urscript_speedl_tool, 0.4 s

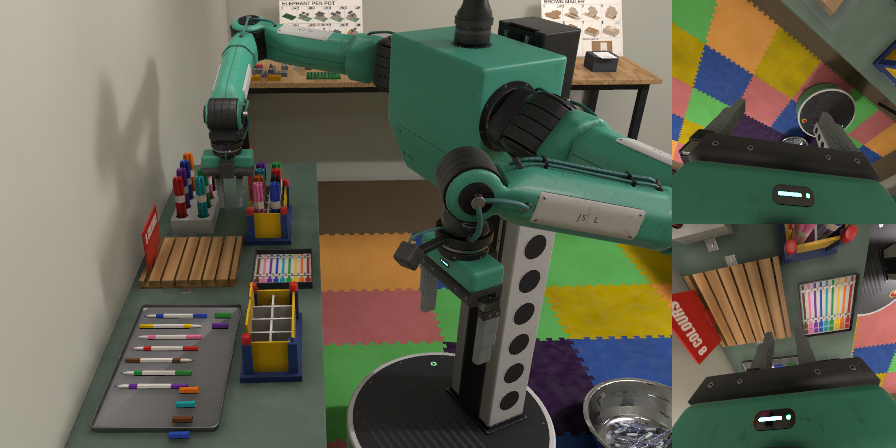R -240 673 1344, 0 100 0, 100 0 5, 30. L 156 530 689, 0 100 0, -44 0 90, 110. Base. Camera 850, 0 48 88, 100 0 0

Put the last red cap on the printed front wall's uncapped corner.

speedl(in_tool([0.236, -0.026, 0.018, 0.00, 0.00, 0.00]), a=5) # right
rq_move(185) # right
speedl(in_tool([0.000, 0.001, 0.000, 0.00, 0.00, 0.00]), a=5) # left
rq_move(0) # left
set_base([0.000, 0.000, 0.000])
